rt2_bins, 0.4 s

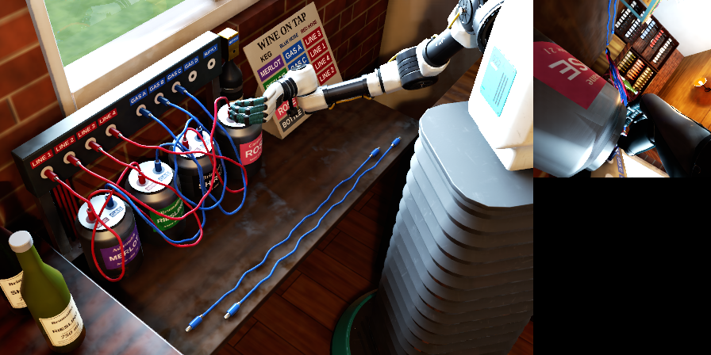R 515 -397 218, 100 -10 0, 10 100 1, 18, tips 16 32 123, 21 64 125, 4 66 125, -12 65 122, -28 67 109. Base. Camera 668 773 1187, -14 -68 -72, -98 19 1

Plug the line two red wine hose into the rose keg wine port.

0 129 127 129 127 147 127 255 128 133 126 128 124 126 128 126 127 128 126 128 128 125 128 128 128 128
